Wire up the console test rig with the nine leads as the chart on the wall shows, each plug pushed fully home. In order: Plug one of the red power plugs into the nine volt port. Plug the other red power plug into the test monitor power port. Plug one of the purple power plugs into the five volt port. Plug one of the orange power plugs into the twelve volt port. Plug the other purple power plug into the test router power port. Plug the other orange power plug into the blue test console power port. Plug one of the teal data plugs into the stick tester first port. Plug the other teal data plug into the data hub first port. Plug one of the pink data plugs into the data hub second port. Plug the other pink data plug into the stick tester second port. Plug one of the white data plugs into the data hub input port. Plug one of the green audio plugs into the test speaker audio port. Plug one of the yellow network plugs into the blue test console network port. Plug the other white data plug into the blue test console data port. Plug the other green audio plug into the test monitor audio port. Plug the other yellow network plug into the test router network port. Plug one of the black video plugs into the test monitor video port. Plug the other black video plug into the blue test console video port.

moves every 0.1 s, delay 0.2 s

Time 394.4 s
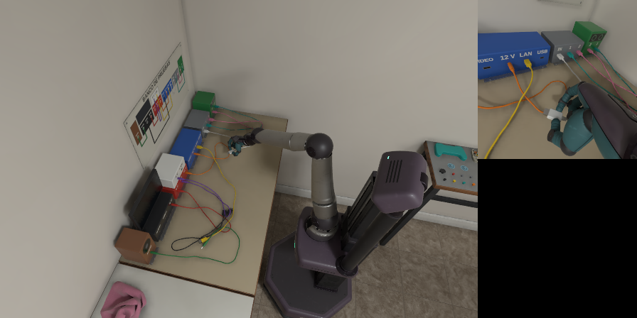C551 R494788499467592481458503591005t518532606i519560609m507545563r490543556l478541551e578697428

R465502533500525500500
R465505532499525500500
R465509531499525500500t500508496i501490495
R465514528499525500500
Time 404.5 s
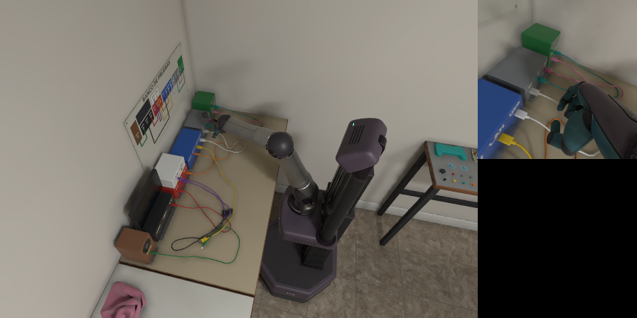C551 R473778518462592501523508597009t517530606i518564607m507544575r490540566l479539559e546698429

R500506428
R500505428
R500505427
R500505428500499500500
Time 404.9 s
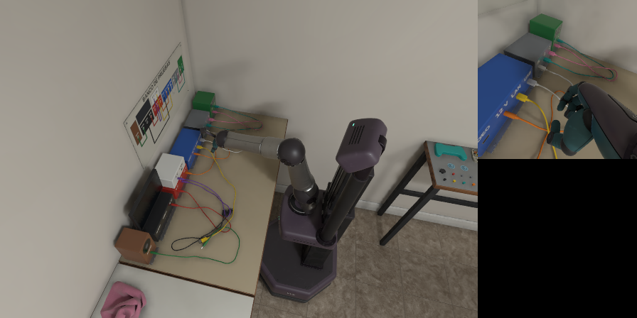C551 R473780495462592501523508597009t517530606i518564607m507544575r490540566l479539559e554695419

R500505430500495500500
R500505431500490500500
R500504433500484499500
R500505435501479499500
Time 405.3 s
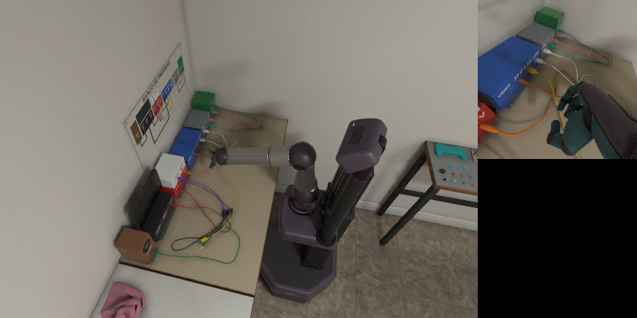C551 R472781471462592501521508597009t517530606i518564607m507544575r490540566l479539559e563694414

R500504436501476500500
R500505436502474500500
R500504436501474500500
R499504436502474500500
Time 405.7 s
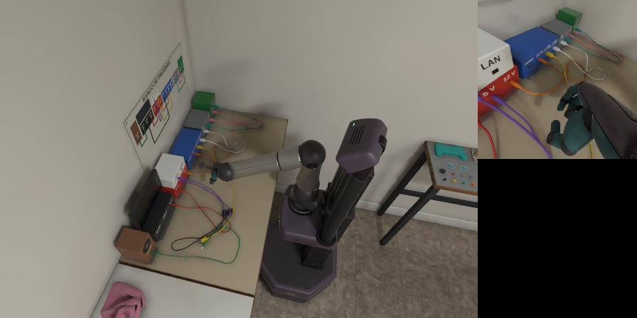C551 R472783450463593495501506600009t517530606i518564607m507544575r490540566l479539559e571692415

R499504436501475501500
R499504436501475501500
R499505436501475501500
R499505436501474501500
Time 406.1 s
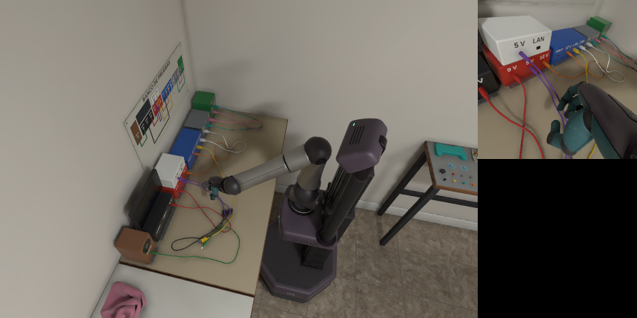C551 R472784429465593486473504596009t517530606i518564607m507544575r490540566l479539559e575691418

R499505436501474501500
R500506436501474501500
R500510437501475501500
R500515441501476501500
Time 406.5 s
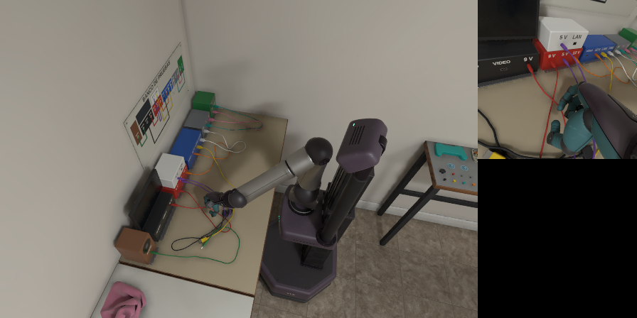C551 R472786407470593479447502585009t517530606i518564607m507544575r490540566l479539559e576691417

R499523452501479501500
R500527465500484501500
R501523481500490501500
R501513492
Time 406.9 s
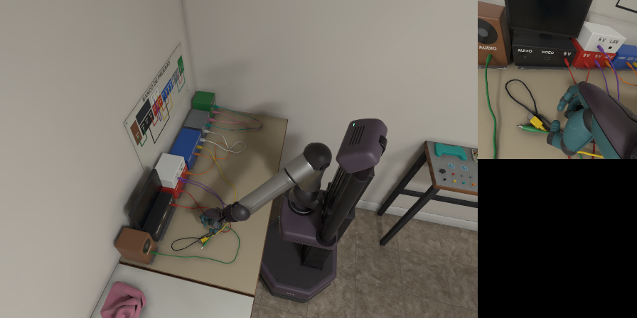C551 R472791388475593473427500568009t517530606i518564607m507544575r490540566l479539559e574692411

hold
hold
hold
hold
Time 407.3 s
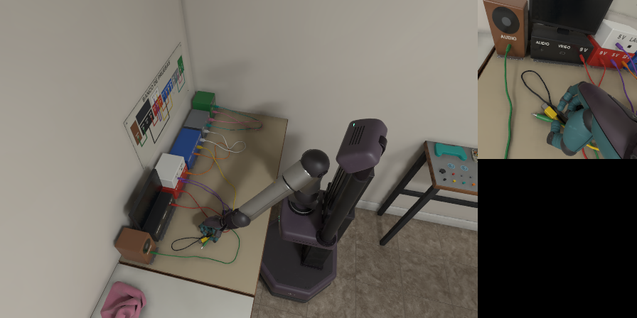C551 R472797382477593471421500561009t517530606i518564607m507544575r490540566l479539559e572694406

hold
hold
R501499501
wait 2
R498501496500492500500
R495504490500483501500
R493507486500477501500
R492510485500475502500
R493512487500478501500
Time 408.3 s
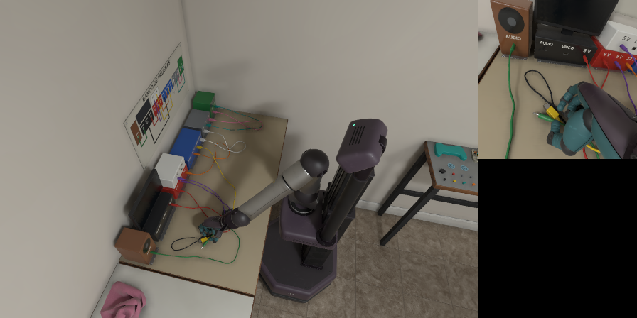C551 R471797381479593469417500556009t517530606i518564607m507544575r490540566l479539559e571694406

R495514489500483501500
R502511491
R509507493499495501500
R514504493
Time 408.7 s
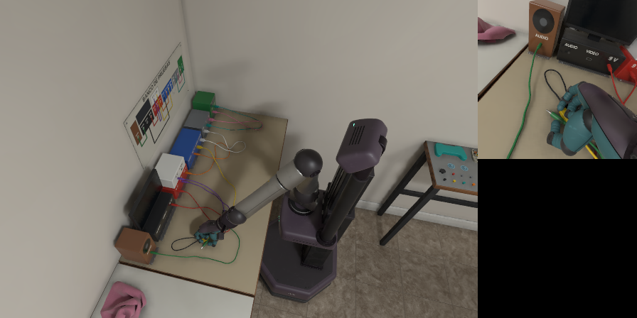C551 R469801376486593465406499533009t517530606i518564607m507544575r490540566l479539559e565695407

R516504494
R517503493500500500500
R517501494
R517501494
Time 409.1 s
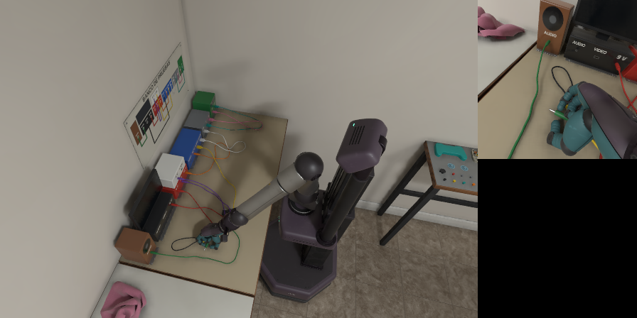C551 R472803374487592464404498529009t517530606i518564607m507544575r490540566l479539559e567695403

R516499494
R512493496
R507487498
R502485503
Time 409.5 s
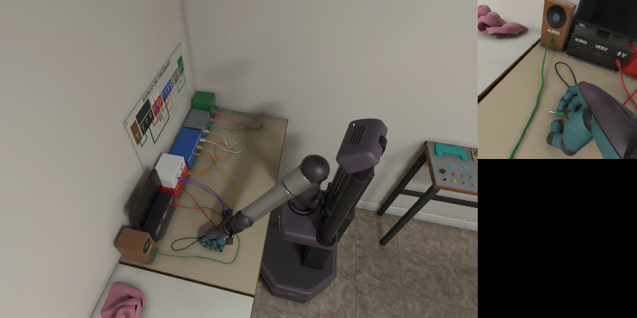C551 R477804372487593464404498529009t517530606i518564608m507544575r490540566l479539559e572695401

R500488508500499500500
R499493510500498499500
R499495512
R499495512500498499500
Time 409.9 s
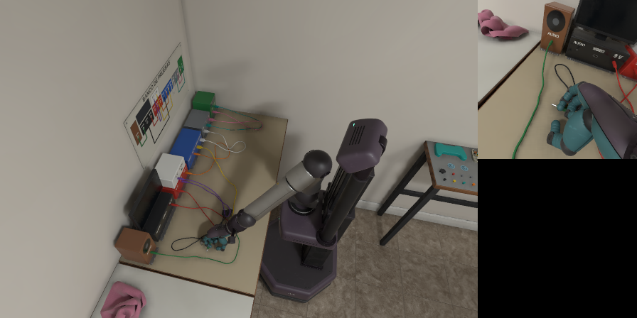C551 R479800372487593464404498529009t517530606i518564608m507544575r490540566l479539559e574694406

R499495512
R499495512500498499500
R499495512
R499495512499498499500
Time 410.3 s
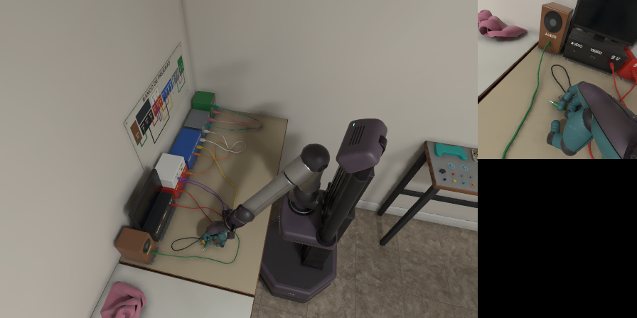C551 R478798375489593464404499527009t517530606i518564608m507544575r490540566l479539559e572692412

R500495512
R500496509
R500497505500499500500
hold
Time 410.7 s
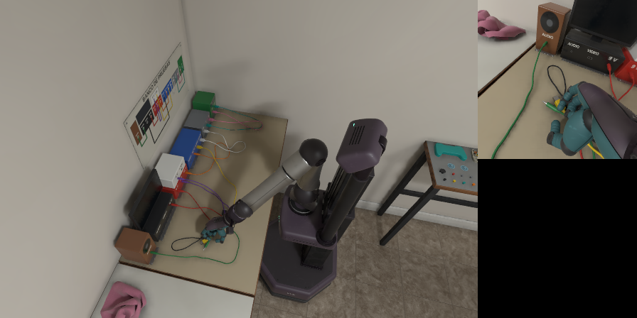C551 R478797379491593463403500525009t517530606i518564608m507544575r490540566l479539559e571691417

hold
R501499501
hold
hold
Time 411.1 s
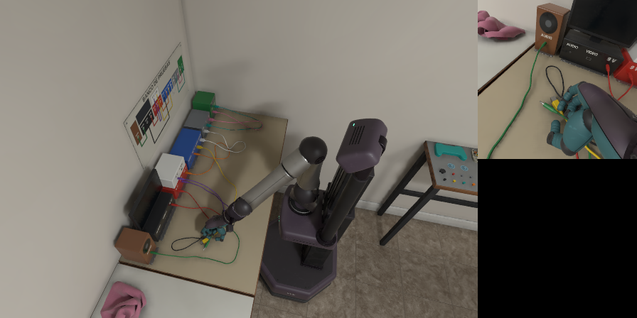C551 R477796380491593463403500524009t517530606i518564608m507544575r490540566l479539559e571691419

R493504495500498501500
R487509490500496502500
R485515488500495502500
R489516491
R496513495500498501500
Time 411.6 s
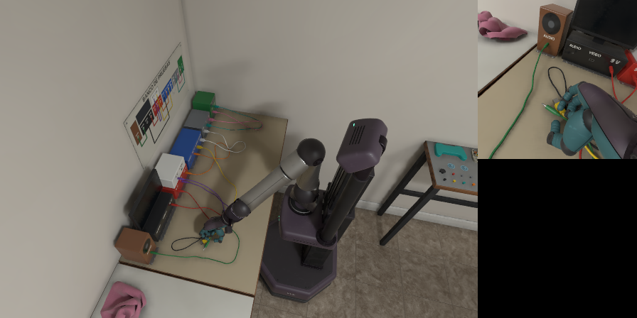C551 R475798378491593463402499522009t517530606i518564608m507544575r490540566l479539559e569692417

R502507498
R507503499
R510502499
R512502499
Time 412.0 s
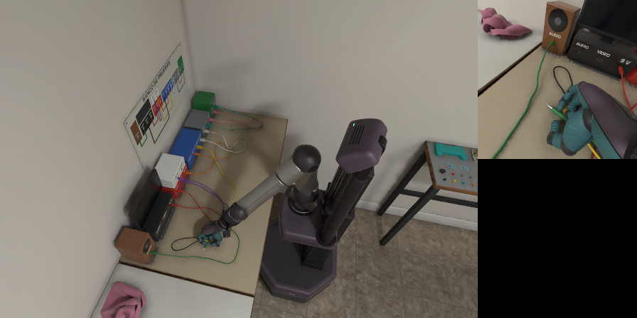C551 R473802376491593463402498520009t517530606i518564607m507544575r490540566l479539559e565694411

R514502498i499500501
R515503498
R515505498
R514506499i499501502
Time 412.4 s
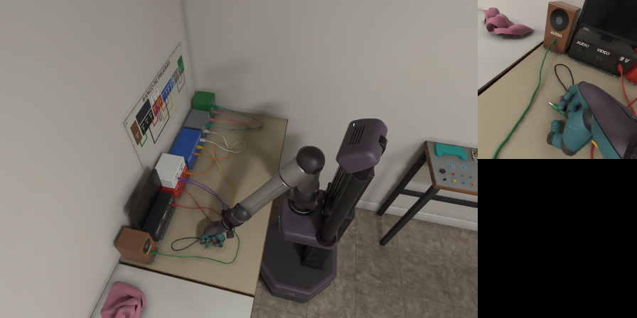C551 R477802375491592463402498520009t517530606i518564607m507544575r490540566l479539559e568693409

R512505500
hold
R506504501
hold
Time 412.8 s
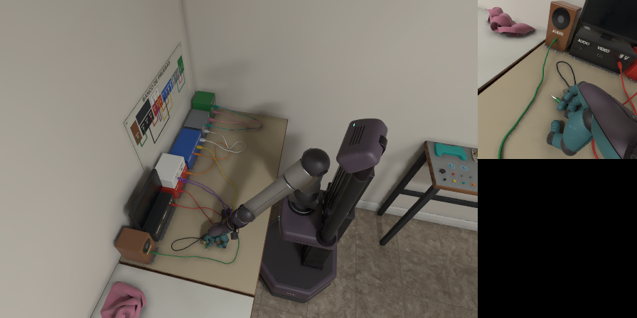C551 R480803375490592463402497519010t517530606i517565608m507544575r490540566l479539559e572694407

Ri500499500
hold
hold
hold
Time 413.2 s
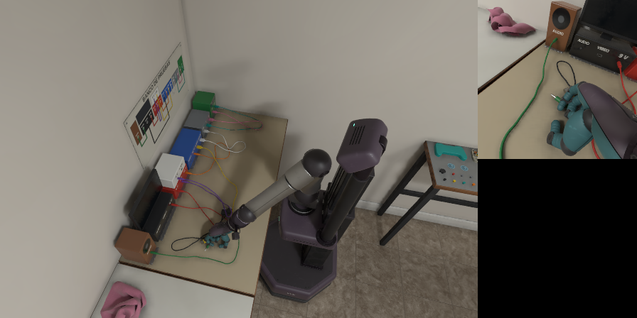C551 R481803375490592463402497519010t517530606i517565608m507544575r490540566l479539559e573694406

R502503501t500505500i500494499
R502502501
R502501501
R502501501500500499500i500496500
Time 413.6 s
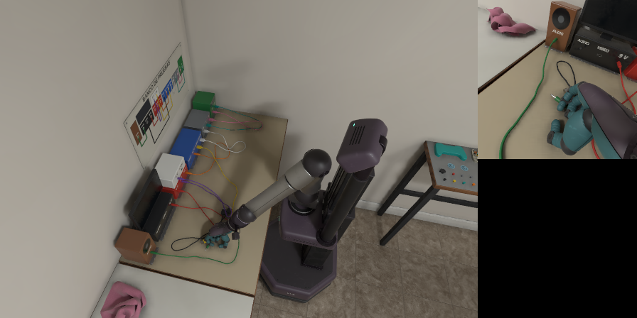C551 R481803374490592463402497519006t517532606i518562608m507544575r490540566l479539559e573694406

Ri500496501
Rt500501500i500496500
Rt500503500i501495500
Rt500503500i501495500
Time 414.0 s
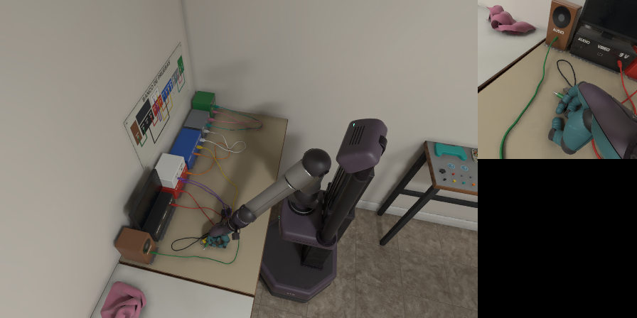C551 R481803375491593463402498519000t517535606i518557608m507544575r490540566l479539559e573694407

Rt500503500i501495500
Rt500503500i500495499
R501500501t500504500i500496499
Rt500504500i500501500
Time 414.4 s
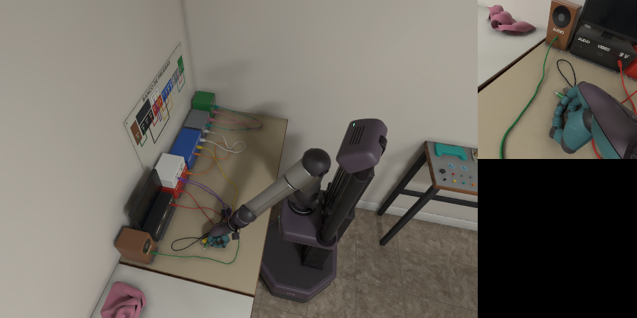C551 R482803375491593463402498519000t517538606i520551608m507544575r490540566l479539559e573693407

Rt500500499i500500499
Rt501502498i501496497m500500498r500500499l500500499
Rt501505497i501493496m500500497r500500497l500500498
Rt501508496i502491495m500500497l500500497
Rt501508496m500500497r500500497
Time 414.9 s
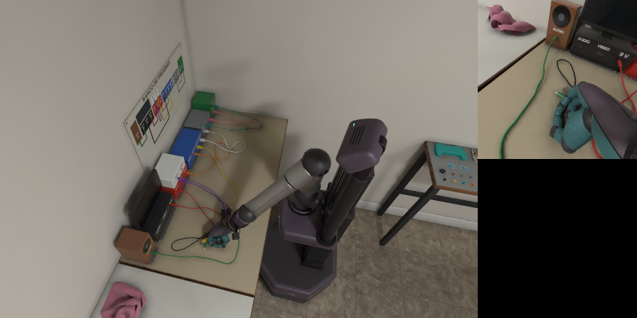C551 R482804375491593463402498519000t517539606i519550607m507544573r490540565l479539559e573694407

Rm500500497r500500497l501500498
R500496501t501507496i501494495l500500498
R498489501500502500500t500501498i500501498m499500501r500500501l500500501
R492482503500503500500t500493500i499511500m499500504l500500503
R482480505500504500500t500489501i498515501m500500505l500500503
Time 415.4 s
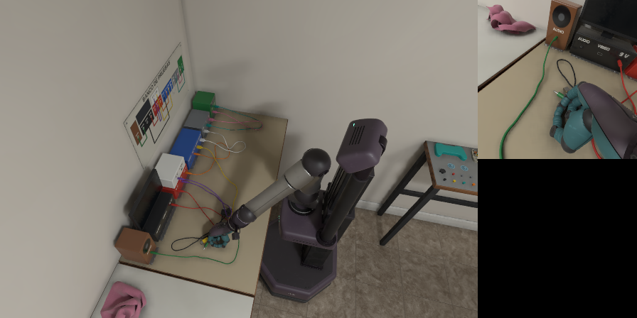C551 R482804375491593463402498519000t517539606i520549607m507544570r491540562l479540556e573693407

R475483508500504500500i498512501m500500503r500500502
R473488509500504500500l500500502
R477492508500504500500t500499500r500500502
R486495505t500501500
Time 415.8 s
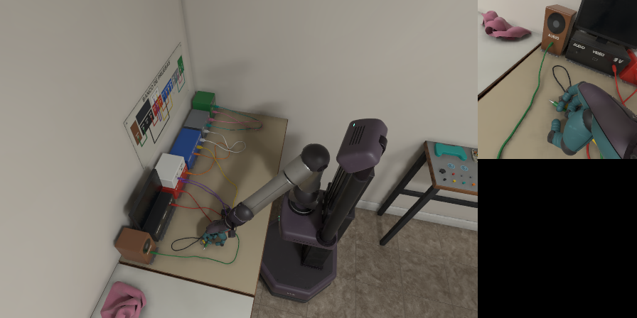C551 R477798376490593464403498523008t517530606i519563607m506544574r491540563l479540558e572692412

Rr499500501
hold
hold
R496507492500502500500
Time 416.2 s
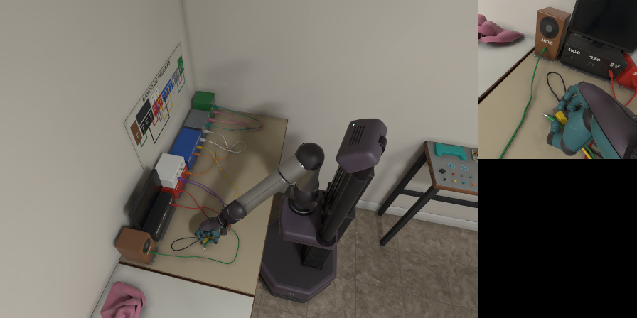C551 R471796378489593464404498526010t517530607i518565607m506544574r490540565l479539560e568693413

R492515485500505500500
R491522482500506500500
R493522486500505501500
R497515493
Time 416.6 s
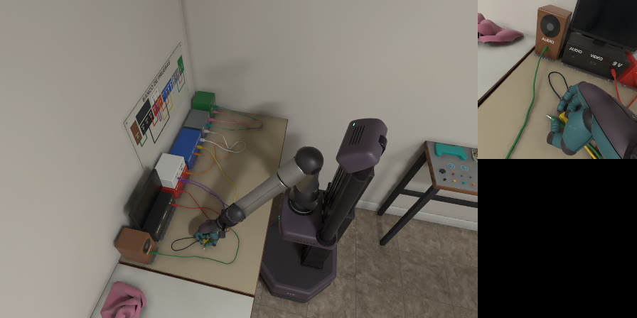C551 R469799375488593465404499529009t517530607i518565607m506544574r490540566l479540560e567694409

hold
hold
hold
Rr500501501
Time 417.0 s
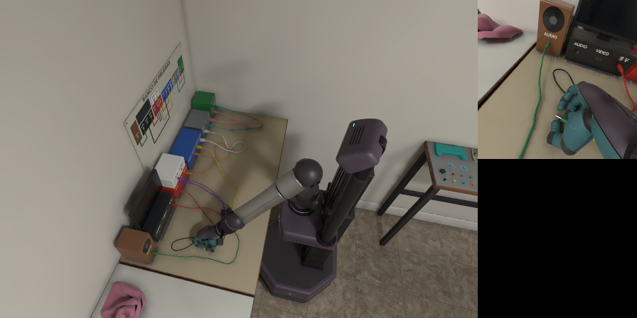C551 R468804372486593465405498532009t517530607i518565607m506544574r490540565l479540560e565697399

R501501500
Rt500504500i500495500
hold
Rt500504500i500495500
Ri500495500
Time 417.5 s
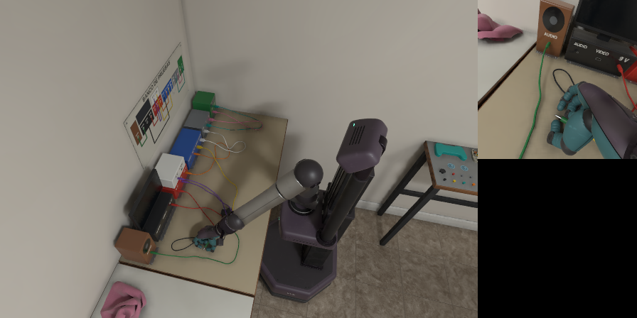C551 R468804372486593465405497532009t517530607i518564607m506544574r490540566l479540560e565698398

R501500501i500495500
Rt500497500i501495500
Ri501495500
Ri501495500
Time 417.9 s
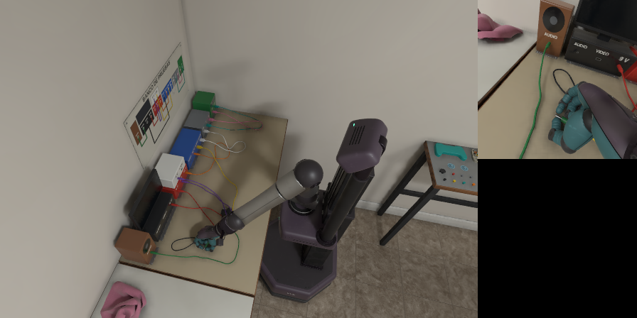C551 R468804372486593465405497532000t517535607i518557608m506543574r490540566l479540560e566698398

Rt500503499i500499499r500500499
Rt501507497i501497497m500500497r500500497l500500498
Rt501510496i501494496l501500497
Rm500500497r500500497
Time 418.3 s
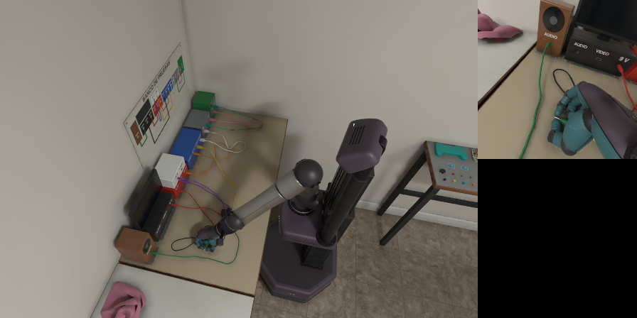C551 R468804372486593465405498532000t517533606i519552608m506543574r490540566l479540560e565698398

Rt500506498m500500497r500500497l501501498
Rt500505499m500500497l501500498
R501501500t501506498i501495498m500500497r500500497l500500498
Rm500500497l500500498
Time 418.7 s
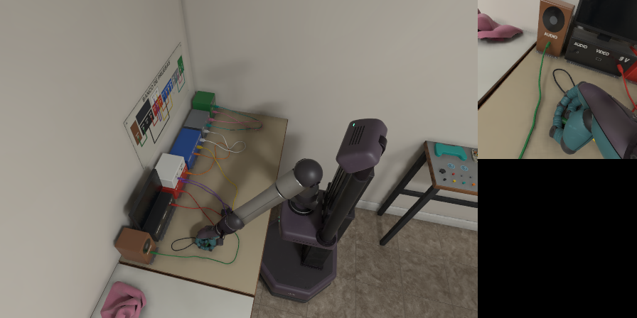C551 R468804372486593465405498532000t518539605i520550606m506544571r490540563l479540557e565698398

Rt501506497m500500497r500501497l500500498
Rt501507497i500494497m500500497l500501498
Rm500500497r500501497l500501498
R501500501m500501498l500501498
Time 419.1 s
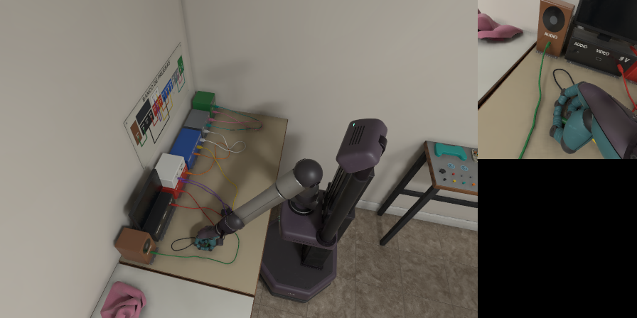C551 R468804372486593465405498532000t518539605i522549606m506544566r490541560l479540554e565698398

Rr500501498l500501498
R501499501i501495497
Rt501502499i500501499m500500502r500499502l500500501
Rt500495501i499510501m500499504r500498506l501499503
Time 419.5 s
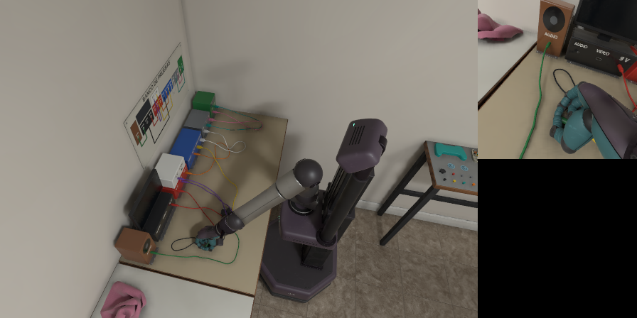C551 R468804372486593465405498532000t517539606i520549607m506544563r490542557l478541551e565698398

Rt500491501i498514501m500499509l501498505
Rt500491501
Rr500500502
Rm500500502r500500502l500500502
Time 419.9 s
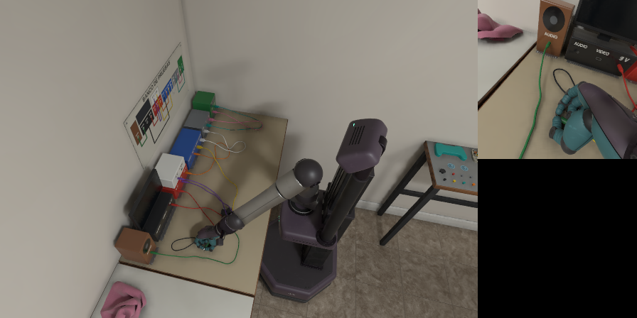C551 R468804372486593465405498532001t518535606i519558607m506543568r490540561l478540554e565698398

Rm500500502r500500502
Rr500500502l500500502
Rr500500502
Rl500500501
R502499500l500500501
R504500500500501499500
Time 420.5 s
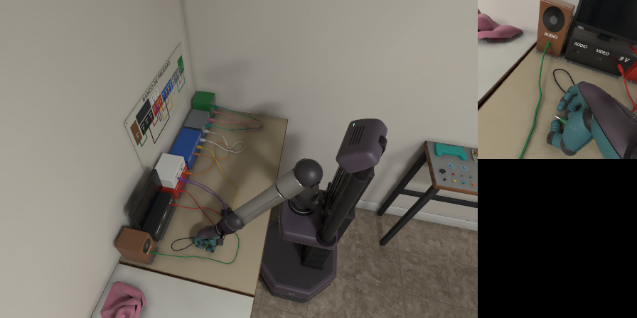C551 R468804372486593465405498532009t518530606i518564608m506543574r490540566l478540558e565698398

R508500499
R512500499l501499501
R515500498500500500500
R516501499
R517501498
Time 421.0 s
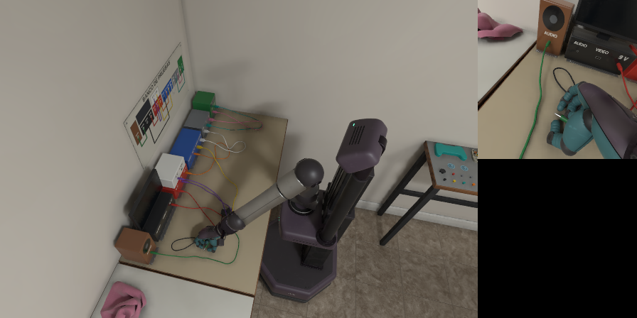C551 R469803371486593465406499533009t518530606i518564608m506543574r490540566l478539559e567697398

R517501499
R517501499
R517501499
R517501498
